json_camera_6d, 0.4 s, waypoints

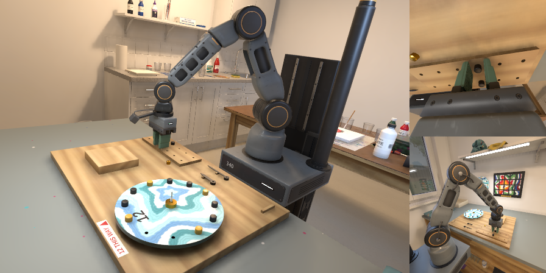R -155 22 922, -12 93 34, -65 -33 69, 26. Base. Camera 393, 12 -93 -33
{"arm": {"position": [-0.155, 0.022, 0.922], "rotation": [-0.752, 0.135, -0.646, -0.648, -0.330, 0.686], "gripper": 0.026}, "base": [0.000, 0.000, 0.000]}

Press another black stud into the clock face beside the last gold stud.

{"arm": {"position": [-0.155, 0.022, 0.922], "rotation": [-0.752, 0.135, -0.645, -0.648, -0.330, 0.686], "gripper": 0.000}, "base": [0.000, 0.000, 0.000]}
